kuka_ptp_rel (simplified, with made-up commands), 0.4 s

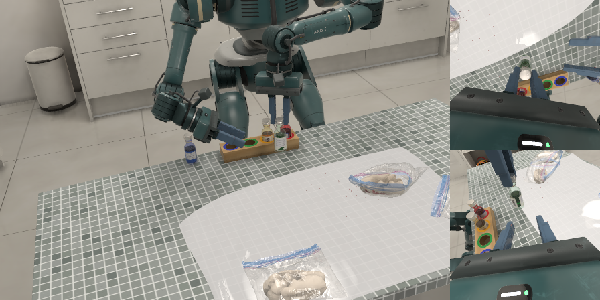R joints 18 23 3 92 -100 91 -71, 487 -193 123, 21 84 -50, 98 -20 8, 47. L joints 83 -1 -87 69 81 -87 -139, 490 -84 159, 5 -6 -100, -49 -87 2, 23. Torso joints 176. Base. Camera 1654 -372 745, -87 10 -48, 18 98 -11

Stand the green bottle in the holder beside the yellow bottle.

R: PTP_REL {A1 -10.73, A2 12.94, A3 7.05, A4 6.64, A5 9.34, A6 5.83, A7 -1.35}
L: PTP_REL {A1 0.14, A2 -4.06, A3 -1.09, A4 8.97, A5 1.33, A6 -3.00, A7 -0.48}
L: GRIP(0.0)
